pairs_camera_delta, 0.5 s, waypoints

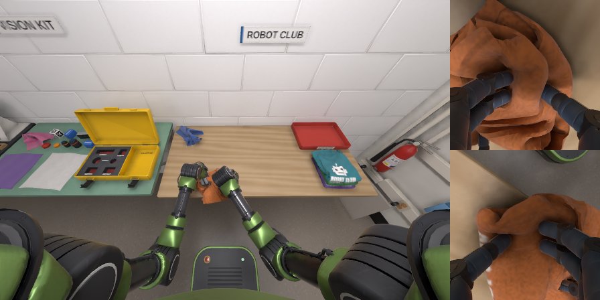R 12 222 868, -14 61 78, -75 45 -49, 30, tips 0 -24 146, 12 23 146, -12 23 147. L -106 179 909, 28 59 76, -15 -76 64, 28, tips 0 24 145, 12 -21 146, -12 -23 146. Base. Head 0 52. Camera 856, 0 -61 -79

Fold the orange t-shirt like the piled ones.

R: position x=+0 y=+6 z=+7 grip=+1 thumb thumb_x=+0 thumb_y=+0 thumb_z=-1 index index_x=+0 index_y=+0 index_z=+1 middle middle_x=+0 middle_y=+0 middle_z=+0 | L: position x=+0 y=+0 z=+0 grip=-1 thumb thumb_x=+0 thumb_y=-1 thumb_z=+0 index index_x=+0 index_y=+0 index_z=+0 middle middle_x=+0 middle_y=+1 middle_z=+0 | base forward=+0 left=+0 turn_left=+0.0 | head pan=+0.0 tilt=+0.1
